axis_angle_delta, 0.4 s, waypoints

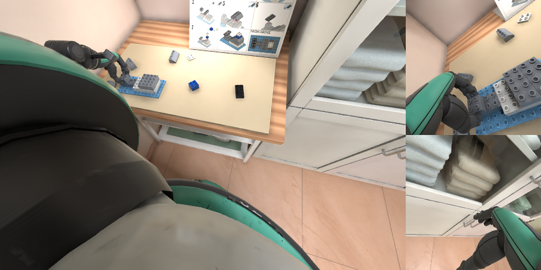R 527 -359 115, -1 0 -100, 99 -17 -1, 96, tips 15 -12 123, 21 106 124, 4 106 125, -13 107 122, -28 104 102. L 306 605 53, 3 4 -100, -88 -47 -4, 29, tips 10 -22 124, 23 -65 126, 6 -68 125, -10 -43 56, -22 -41 51. Base. Camera 112 39 465, 32 30 -90, 56 -82 -8

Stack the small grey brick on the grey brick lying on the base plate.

right position: 0.0 0.0 0.0; thumb: 0.0 0.0 0.0
left position: 0.4 0.5 2.6; rotation: -0.05 0.01 1.00 1.8; gripper: 5.2; thumb: 0.3 1.1 0.0; index: 0.0 -1.7 -0.1; middle: 0.0 -1.5 0.0; ring: 0.0 0.2 0.4; little: 0.1 0.2 0.4
base: 0.0 0.0 0.0
